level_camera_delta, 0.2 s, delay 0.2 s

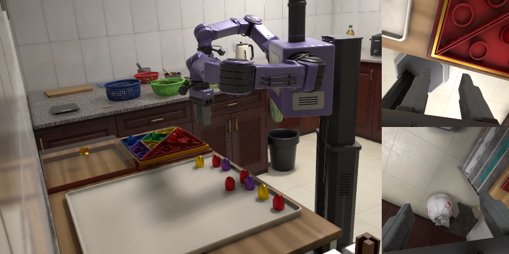R 50 302 1611, 0 100 0, -42 0 -91, 94. L 16 385 1262, 0 100 0, -52 0 85, 42. Base. Camera 502, -2 31 95, 100 8 0

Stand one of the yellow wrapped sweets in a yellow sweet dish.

R500500500 L488502421500500500500 B500500500
